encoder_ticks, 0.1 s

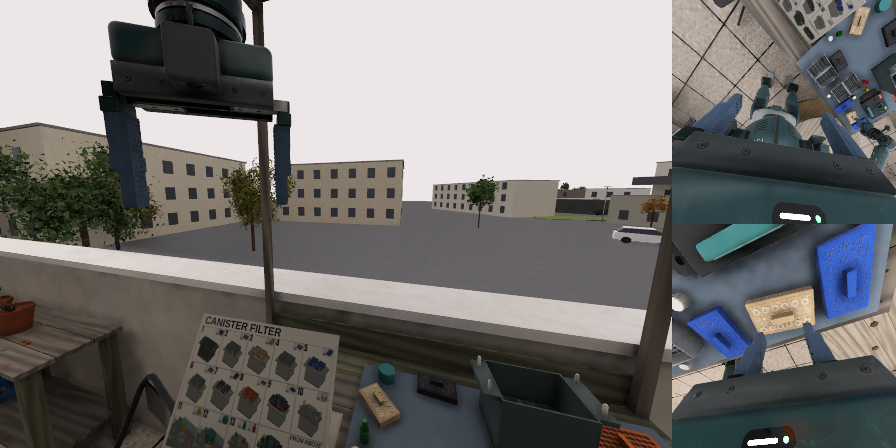R joints 69 127 -102 110 -83 68 21, 97 -566 90, -13 12 -98, -68 -74 0, 52. L joints 165 -3 -134 56 -10 111 -138, 352 20 607, 0 0 -100, 0 -100 0, 110. Torso joints 478. Base. Camera 118 -27 607, 95 -29 -14, -29 -96 0
2836,3495,883,3301,1103,2819,2290,52,3921,2014,520,2680,1939,3313,473,110,478,0,0,2048

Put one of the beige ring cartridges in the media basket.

2836,3487,871,3296,1099,2808,2292,52,3921,2014,520,2679,1939,3313,473,110,478,0,0,2048
